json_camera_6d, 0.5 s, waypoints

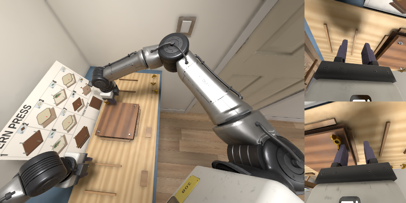R -229 -23 607, 0 47 88, 9 -88 47, 44. L -278 265 415, 0 48 88, 8 -88 48, 40. Base. Camera 604, 0 -48 -88
{"right": {"position": [-0.229, -0.023, 0.607], "rotation": [-0.996, -0.079, 0.039, 0.088, -0.877, 0.473], "gripper": 0.044}, "left": {"position": [-0.278, 0.265, 0.415], "rotation": [-0.997, -0.071, 0.041, 0.082, -0.876, 0.475], "gripper": 0.040}, "base": [0.000, 0.000, 0.000]}

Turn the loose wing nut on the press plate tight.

{"right": {"position": [-0.268, -0.001, 0.594], "rotation": [-0.996, -0.075, 0.041, 0.085, -0.875, 0.476], "gripper": 0.044}, "left": {"position": [-0.279, 0.265, 0.415], "rotation": [-0.997, -0.071, 0.040, 0.082, -0.876, 0.476], "gripper": 0.040}, "base": [0.000, 0.000, 0.000]}
